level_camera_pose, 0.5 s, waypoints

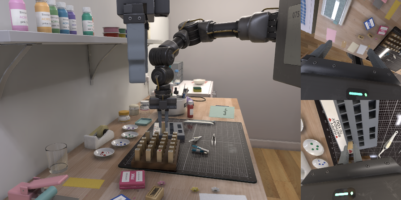R 48 330 1003, 0 100 -1, 100 0 -6, 14. L -17 35 378, 0 100 0, 2 0 100, 110. Base. Camera 1106, 0 22 98, 100 2 0
R512582501500600499600500494014 L496509344500600500502500600110 B500500500

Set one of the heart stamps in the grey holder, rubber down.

R512585501500600499600500494029
